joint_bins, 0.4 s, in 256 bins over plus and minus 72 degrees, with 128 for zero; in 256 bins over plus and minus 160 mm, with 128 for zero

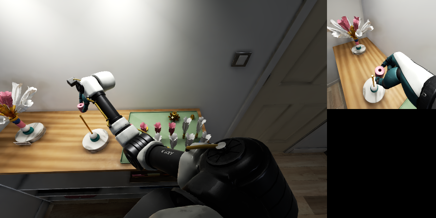R joints 43 -3 80 17 -79 23, 660 -121 1078, 7 52 -85, 99 -14 0, 16, tips 15 25 124, 16 67 125, 6 44 64, -10 42 57, -22 41 52. Torso joints 447. Base. Head -46 46. Camera 49 -61 1551, 48 -50 -72, -72 -70 0

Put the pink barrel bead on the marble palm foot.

128 126 129 126 128 128 1 128 128 128 128 128 128 128 128 128 128 128 128 128 128 128 128 128 128 128 128 128
